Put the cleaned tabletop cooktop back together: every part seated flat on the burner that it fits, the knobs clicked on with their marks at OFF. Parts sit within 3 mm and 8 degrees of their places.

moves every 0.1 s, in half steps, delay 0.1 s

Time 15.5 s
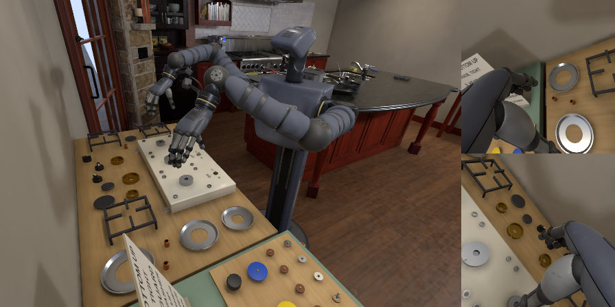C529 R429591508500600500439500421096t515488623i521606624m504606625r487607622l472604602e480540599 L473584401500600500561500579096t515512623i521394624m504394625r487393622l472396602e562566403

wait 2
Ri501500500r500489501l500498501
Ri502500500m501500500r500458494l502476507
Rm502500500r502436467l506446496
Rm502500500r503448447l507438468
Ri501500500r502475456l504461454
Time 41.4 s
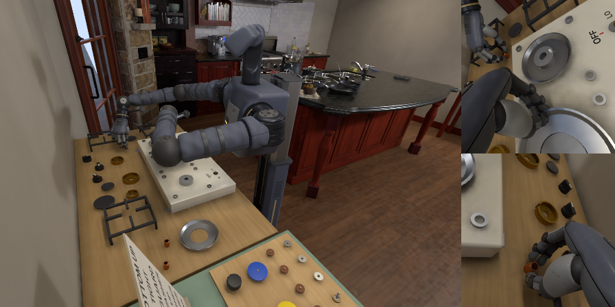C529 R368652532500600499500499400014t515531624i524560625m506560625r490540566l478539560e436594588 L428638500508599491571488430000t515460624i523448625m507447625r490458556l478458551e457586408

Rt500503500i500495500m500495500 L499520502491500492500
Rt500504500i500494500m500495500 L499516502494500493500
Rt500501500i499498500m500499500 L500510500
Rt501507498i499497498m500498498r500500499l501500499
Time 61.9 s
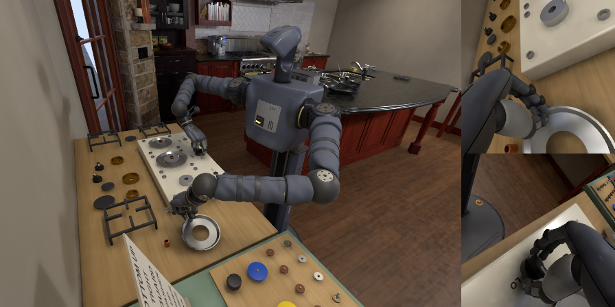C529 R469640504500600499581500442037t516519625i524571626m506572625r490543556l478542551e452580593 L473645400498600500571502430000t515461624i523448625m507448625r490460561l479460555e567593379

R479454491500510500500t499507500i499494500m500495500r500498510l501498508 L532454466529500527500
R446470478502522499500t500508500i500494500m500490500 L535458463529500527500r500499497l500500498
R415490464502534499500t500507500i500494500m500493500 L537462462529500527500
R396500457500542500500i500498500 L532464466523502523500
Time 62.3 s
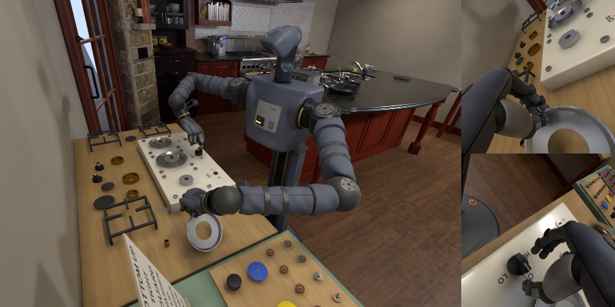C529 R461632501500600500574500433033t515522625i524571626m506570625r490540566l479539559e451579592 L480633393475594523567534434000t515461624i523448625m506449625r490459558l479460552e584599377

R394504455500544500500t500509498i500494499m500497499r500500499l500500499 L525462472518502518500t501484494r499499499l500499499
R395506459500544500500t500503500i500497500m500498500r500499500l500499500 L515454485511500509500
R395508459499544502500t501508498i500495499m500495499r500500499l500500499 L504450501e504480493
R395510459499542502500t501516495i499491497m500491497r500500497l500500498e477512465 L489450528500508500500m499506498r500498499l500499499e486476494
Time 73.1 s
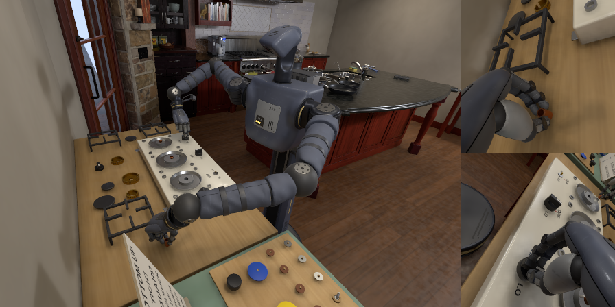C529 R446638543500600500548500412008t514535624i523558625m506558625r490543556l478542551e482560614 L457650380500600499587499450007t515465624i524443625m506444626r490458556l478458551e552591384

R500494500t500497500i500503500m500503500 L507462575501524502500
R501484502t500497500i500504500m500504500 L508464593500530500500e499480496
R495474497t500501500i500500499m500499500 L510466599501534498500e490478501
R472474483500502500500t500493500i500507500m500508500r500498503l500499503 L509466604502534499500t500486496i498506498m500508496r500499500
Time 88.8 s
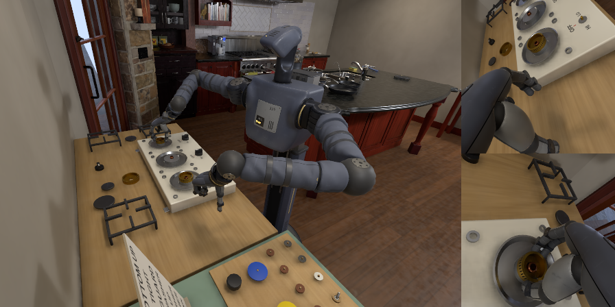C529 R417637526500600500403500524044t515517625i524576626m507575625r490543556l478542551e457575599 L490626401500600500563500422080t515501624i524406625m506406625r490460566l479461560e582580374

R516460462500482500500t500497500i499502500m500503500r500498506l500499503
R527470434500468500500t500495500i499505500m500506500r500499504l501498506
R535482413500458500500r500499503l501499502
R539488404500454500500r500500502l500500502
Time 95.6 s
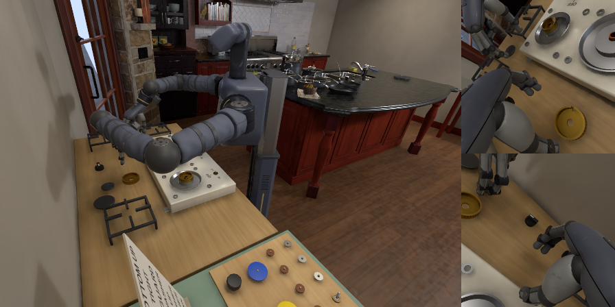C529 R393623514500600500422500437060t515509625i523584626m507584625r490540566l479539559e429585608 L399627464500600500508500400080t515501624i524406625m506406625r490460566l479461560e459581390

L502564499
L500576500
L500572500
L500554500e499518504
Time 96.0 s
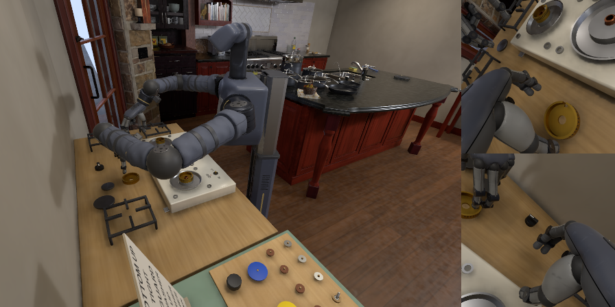C529 R393623514500600500422500437060t515509625i523584626m507584625r490540566l479539559e429585608 L399639464500600500508500400080t515501624i524406625m506406625r490460566l479461560e459586390

L500534500
L500514500
hold
hold
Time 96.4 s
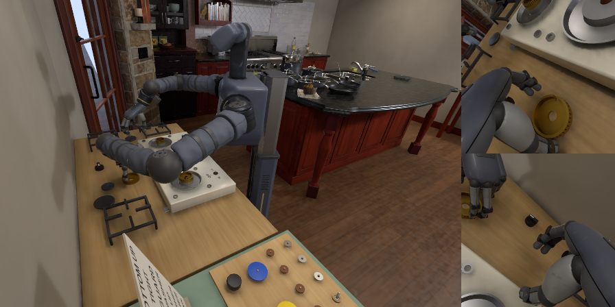C529 R393623514500600500422500437060t515509625i523584626m507584625r490540566l479539559e429585608 L399648464500600500508500400080t515501624i524406625m506406625r490460566l479461560e459590391

hold
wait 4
L501512502
L503524503t500495500i500505500m500504500
L503530503i500506500m500505500
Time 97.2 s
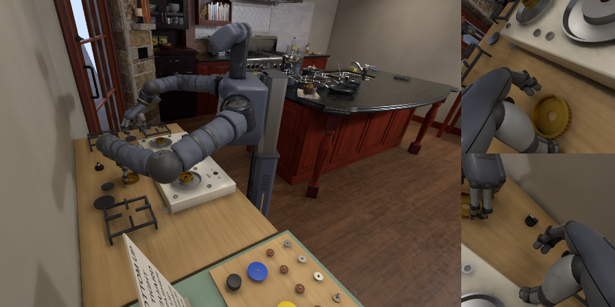C529 R393623514500600500422500437060t515509625i523584626m507584625r490540566l479539559e429585608 L399649464500600500508500400080t515501624i524406625m506406625r490460566l479461560e459590391

L501528502500498500500t500495500i500506500m500505500
L501518502t500495500i500506500m500505500
Lt500495500i500506500m500505500
Lt500495500i500506500m500505500
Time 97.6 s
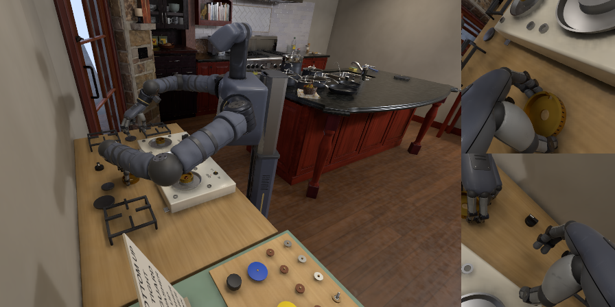C529 R393623514500600500422500437060t515509625i523584626m507584625r490540566l479539559e429585608 L399654464500600500509500400067t515495624i524414625m506412625r490460566l479461560e459593392

Lt500501500i500501500m500505500
Lt500499500i500501500m500500501
Lt500492500i499504500m500502500r500500499l500500499
Lt501484500i499507500m500505499r500500497l500500497
Lt501480499i499509500m500509498l501500497
L500498500i499510500r500500497
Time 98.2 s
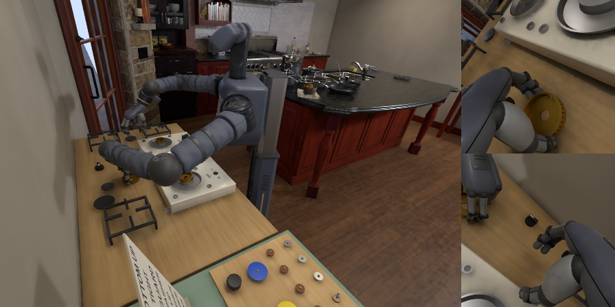C529 R393623514500600500422500437060t515509625i523584626m507584625r490540566l479539559e429585608 L399654464500600500508500400063t515493624i524415625m506415625r490460564l479461558e459593392

L500486500t501481499i499511500r500500497l501499497
L505470503500502500500m500509499
L517448510500506500500r500500497
L535432519500508500500r500500497l500500498e503464489
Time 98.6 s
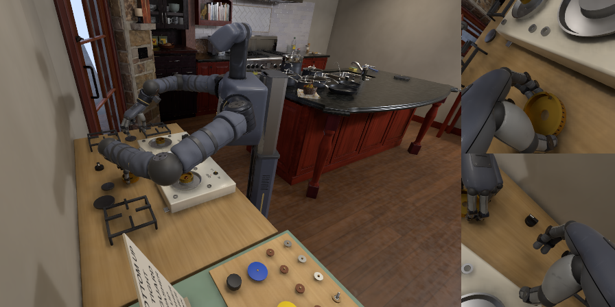C529 R393623514500600500422500437060t515509625i523584626m507584625r490540566l479539559e429585608 L399651464500600500508500400062t515493625i524416626m506416625r490460561l479460555e459592391

L552430531500512500500
L567440539500516500500r500499497l500500498
L577456543499518498500
L581468543499520498500
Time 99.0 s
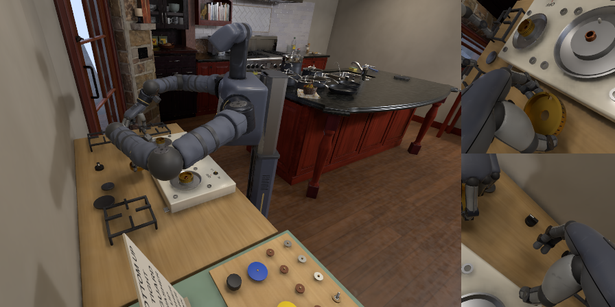C529 R393623514500600500422500437060t515509625i523584626m507584625r490540566l479539559e429585608 L410638471500600500499500400062t515493625i524416626m506416625r490460558l479460553e460585389

L584476547500520500500r499499499l500499499
L585482549500520500500e493488504
L582490547501520498500
L575498543501520498500i500510499r500499499l500499499
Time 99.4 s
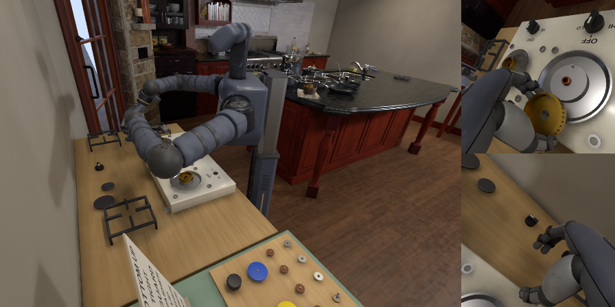C529 R393623514500600500422500437060t515509625i523584626m507584625r490540566l479539559e429585608 L427632480500600500485499401062t515493625i524416626m506416625r490458557l479459551e460583389

L554506530500514500500
L532510518500508500500
L514508506
hold
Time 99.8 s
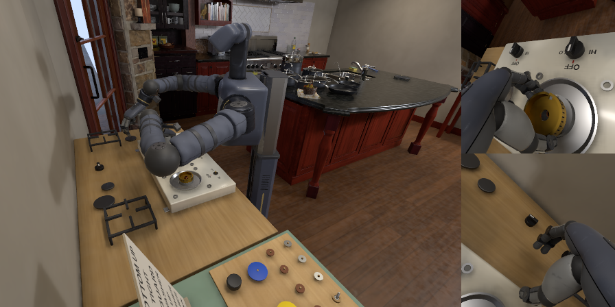C529 R393623514500600500422500437060t515509625i523584626m507584625r490540566l479539559e429585608 L439633487500600500474500403062t515493625i524416625m506416625r490458556l478458551e458584391

hold
hold
L501506502
L501514504
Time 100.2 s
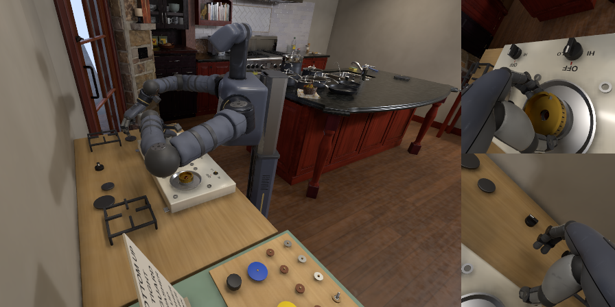C529 R393623514500600500422500437060t515509625i523584626m507584625r490540566l479539559e429585608 L440634488500600500474500403062t515493625i525416625m506416625r490458556l478458551e458584391

L501518502
L500516500
L500510500
hold
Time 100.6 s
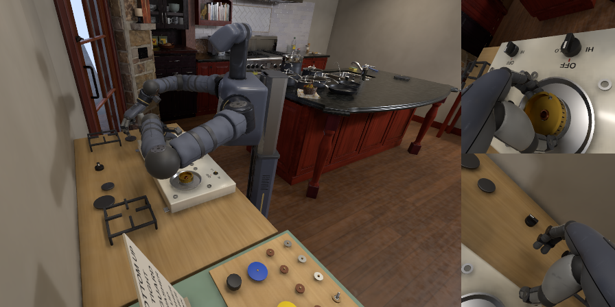C529 R393623514500600500422500437060t515509625i523584626m507584625r490540566l479539559e429585608 L440638488500600500474500403062t515493625i525416625m506416625r490458556l478458551e458586392

hold
L502502499t500486499i499507500m500506499
L502502499500498500500t500495500i500502500m500502500
Lt500501500i500499500m500499500
L500498500t500502500i500498500m500498500
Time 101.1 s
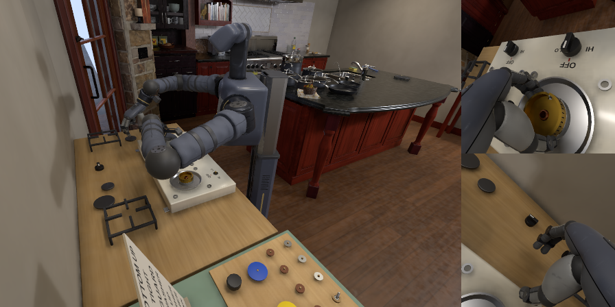C529 R393623514500600500422500437060t515509625i523584626m507584625r490540566l479539559e429585608 L440638488500600500475500403064t514494624i525415625m506415626r490458556l478458551e458587391

L500486500t501503500i500497500m500497500
L499474498t501504500i500496500m500496500
L496462480500492500500t500507500i500492500m500492500r500500503l500501503e516476483
R499500498 L492460459500480500500t500503500i499495500m500495500r500501504e538468464
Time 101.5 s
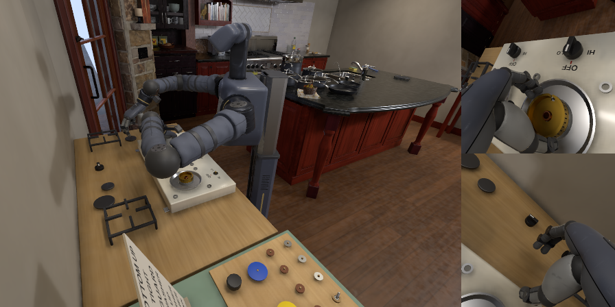C529 R393623514500600500422500437060t515509625i523584626m507584625r490540566l479539559e429585608 L439633486500600500477500403074t515499624i525410625m507410626r490458556l478459551e459584390

R498504486 L487468431500466500500t500504500i499494500m500493500r500502507l501502506
R496510470500502500500 L482478407500454500500m500496500r500500504l500501503
R490520445500504500500 L479484396500450500500i500497500r500500504
R486530423500506500500 L481486395500450500500r500500502l500500502
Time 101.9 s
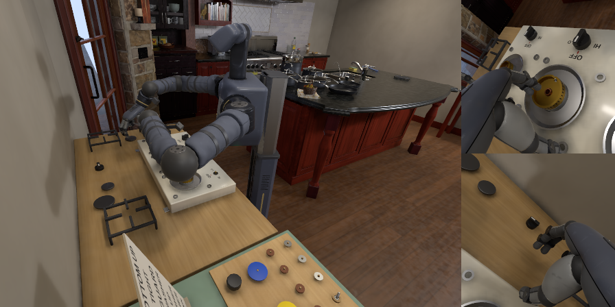C529 R392625507500600500421500439060t515509625i523584626m507584625r490540566l479539559e426587602 L436628469500600500507500400084t515503624i524404626m507404626r490459562l478460556e477580378

R483534411500506500500 L481486397500450500500r500500502
R480534408501506502500e469516407 L479484398500448500500r500500502
R482536407501506502500e475514403 L479484398500448500500l501500502
R482536407501506502500e481516404 L479484398498450501500r500501501
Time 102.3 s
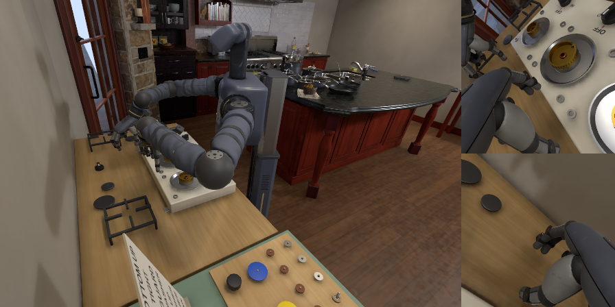C529 R389632491500600500419500442060t515509625i523584626m507584625r490540566l479539559e420590588 L432625449500600501540501408084t515503624i524404626m507404626r490459565l478460558e494578372

R481538405500506500500e487518404 L479486398498450501500r500501501
R481536405498506501500e493516404 L480484400500450500500
R482536407499506502500e499512402 L481486404500452500500
R482534407499506502500 L484486413499456498500
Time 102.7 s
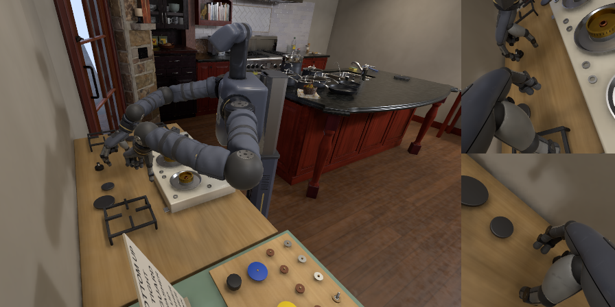C529 R385640470501600501416501445060t515509625i523584626m507584625r490540566l479539559e418593567 L428622428500600501570501429084t515503624i524404626m507404626r490460566l479461559e511575370

R481532410498506501500 L488490435498468499500
R483532418500506500500 L490494459498480501500
R486524437 L495498483
R491516461499504502500
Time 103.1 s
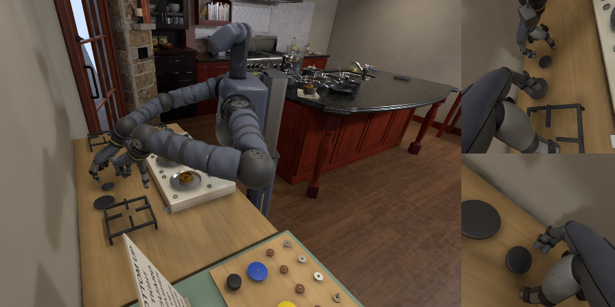C529 R381647451501600501414501449060t515509625i523584626m507584625r490540566l479539559e421596542 L426620415500600500584500445084t515503624i524404626m507404626r490460566l479461559e518575370

R495506483 L501500502500500500500
hold
hold
hold
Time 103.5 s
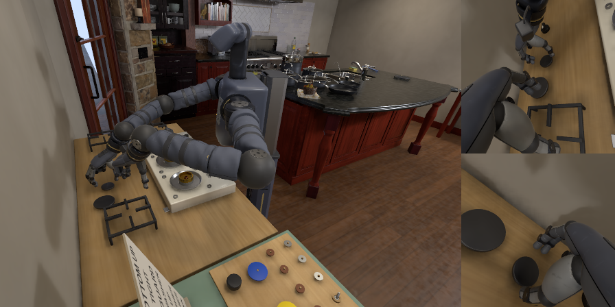C529 R381648448500600500413500450060t515509625i523584626m507584625r490540566l479539559e422596539 L426620415500600500584500446084t515503624i524404626m507404626r490460566l479461559e518575370

R501514502
R501526504t500503500i500496500m500496500
R501532504t500504500m500495500
R499528502i500495500m500495500
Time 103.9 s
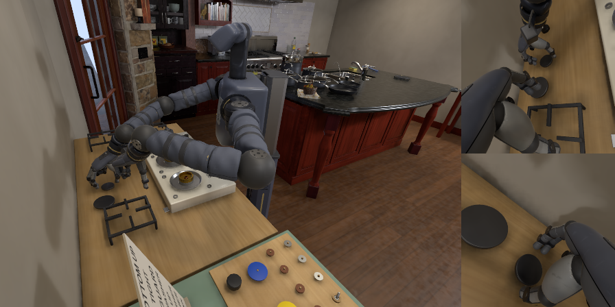C529 R381651449500600500413500450057t515510625i523582626m507583625r490540566l479539559e423598540 L426620415500600500584500446084t515503624i524404626m507404626r490460566l479461559e518575370

R500516500500498500500t500504500i500495500m500495500
R502506499t500503500i500495500m500495500
Rt500504500i500495500m500495500
Rt500504500i500495500m500495500
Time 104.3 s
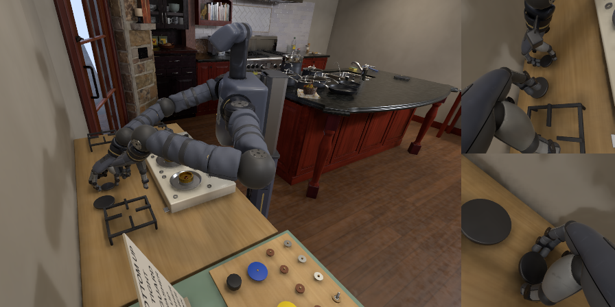C529 R381654449500600500414500449047t515514625i523576626m507576625r490540566l479539559e423600540 L426620415500600500584500445084t515503624i524404626m507404626r490460566l479461559e518575370

Rt500499500i500498500m500499500
Rt500507499i500497499m500497499r500500499
Rt500514498i500494499m500495498r500500497l500501498
Rt501520497i499492499m499492498l501500497
R499498502t501518497i499492499r500500497
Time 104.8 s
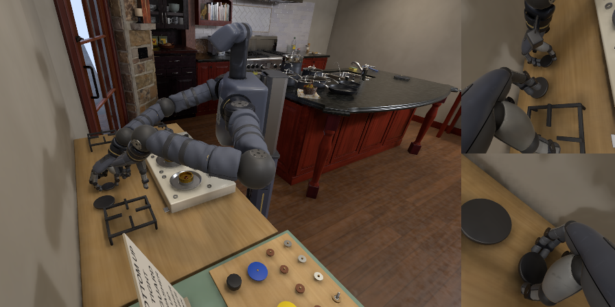C529 R381654449500600500414500449044t515515625i524575625m506574625r490540564l479539558e423600540 L426620415500600500584500445084t515503624i524404626m507404626r490460566l479461559e518575370

R502484506500498500500t501519497i499490498m500491498r500500497l501500498
R506470513500492500500r500500497l500500498e488482524 L498500501
R520462540500476500500r500500497l500500498e479482566 L489506505500504500500
R533462574500458500500r500500497l500500498e476488605 L474514510500510500500
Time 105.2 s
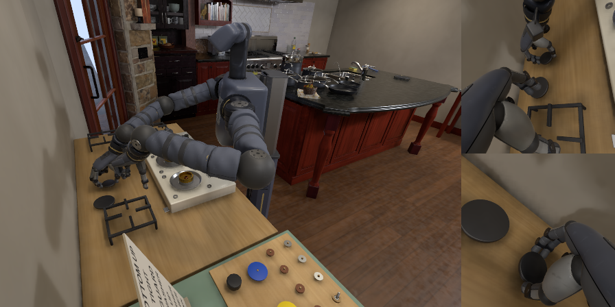C529 R383650452500600500418500442043t515516625i524574625m507574625r491540560l479539555e421598546 L425621415500600500583500445084t515503624i524404626m507404626r490460566l479461559e517575370

R541464594500448500500e481486630 L449528517500518500500
R545468599499442498500r499501498l500501498e492482631 L426540523498526501500
R547470601499440498500e503482626 L413548525498530501500
R549468598499440498500e512478621 L409550524500532500500
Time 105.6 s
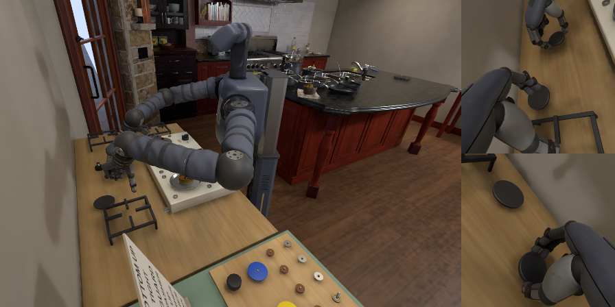C529 R392643473499600500447500415043t515516625i524574625m507574625r490540558l479540553e418594573 L411628419500600500572500431084t515503624i524404626m507404626r490460566l479461559e500577371

R549468600499440498500t502519497r500501499l500501499 L410550526500532500500
R549466600499440498500 L412550525501532502500e396522536
R547466601499440498500 L423554522499528502500
R547468601502440499500r500501499l500501499 L440554517499520502500
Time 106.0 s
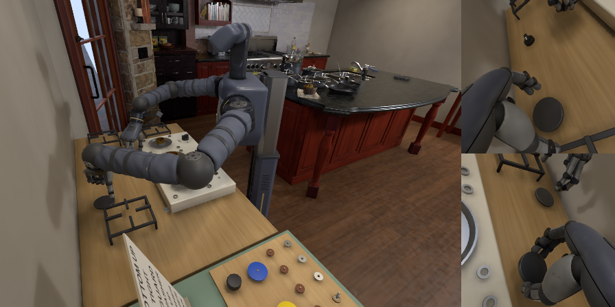C529 R401637492500600499482499402043t515516625i524574625m507574625r490541557l478541552e422591591 L394638424501600500557500418084t515503624i524404626m507404626r490460566l479461559e482581376

R549474600502440499500 L467548509500512500500
R551480598501440498500 L490538501
R548486596499442498500r500502499 L499520498
R544494589499446498500e535496548
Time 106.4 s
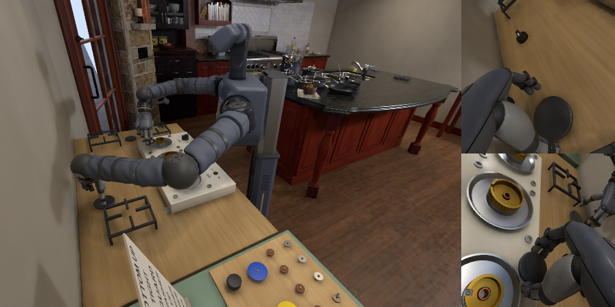C529 R412632515499600500530500405043t516516625i524574625m507574625r490542556l478542551e431590610 L388648425501600500550500413084t515503624i524404626m507404626r490460566l479461559e472587381

R534502569501458498500e527496536 L500500500
R521502544501472498500e516498520
R510502520
hold
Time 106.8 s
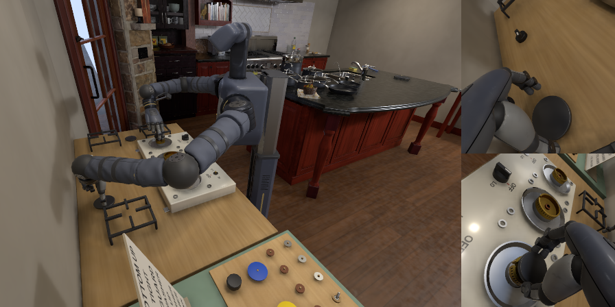C529 R417632526500600500550500413043t516516625i524574625m507574625r490543556l478542551e435590615 L388648425501600500550500414084t515503624i524404626m507404626r490460566l479461559e472586381

hold
hold
R500506500 L501510502499500502500
R500514500 L501524502t500496500i500504500m500504500
R500518500 L502532501t500495500
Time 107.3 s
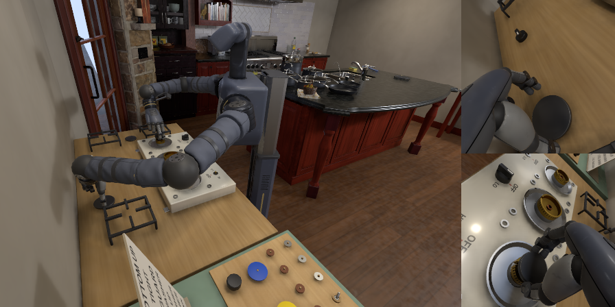C529 R417633526500600500550500413043t516516625i524574625m507574625r490543556l478542551e435590616 L388649425500600500550500414084t515503624i524404626m507404626r490460566l479461559e472587381

R500514500 L501528502i500504500m500505500
R500508500 L500516500t500496500i500504500m500505500
Lt500496500i500504500m500505500
Lt500495500i500504500m500505500
